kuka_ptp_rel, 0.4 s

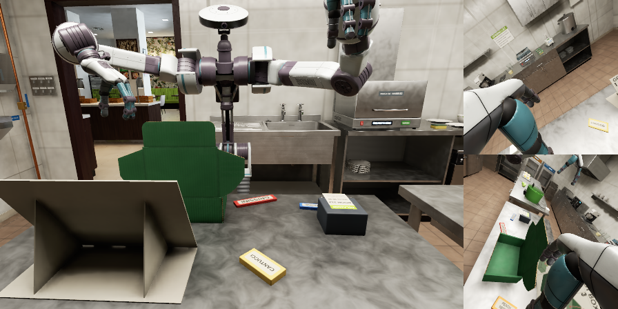R joints 131 67 -117 106 121 -57 -38, 624 -307 366, 2 -3 -100, 40 92 -2, 96, tips 22 0 153, 30 116 155, 6 117 154. L joints 90 41 -37 86 54 -102 25, 793 330 550, 0 0 -100, -100 0 0, 119, tips 22 14 152, 30 -130 154, 6 -130 154. Torso joints 550. Base. Camera 1434 117 453, -96 -6 -27, -6 100 -1

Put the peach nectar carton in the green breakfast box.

R: PTP_REL {A1 -3.49, A2 3.97, A3 -5.70, A4 6.84, A5 -8.43, A6 9.40, A7 2.31}
R: GRIP(75.5)
R: SET_thumb({thumb_x 0.0, thumb_y 8.0, thumb_z 0.0})
R: SET_index({index_x 0.0, index_y -7.8, index_z -0.1})
R: SET_middle({middle_x 0.0, middle_y -8.0, middle_z 0.0})
L: PTP_REL {A1 -0.33, A2 -0.04, A3 -0.11, A4 -0.18, A5 -0.05, A6 0.21, A7 -0.06}
SET_torso({t1 1.3})
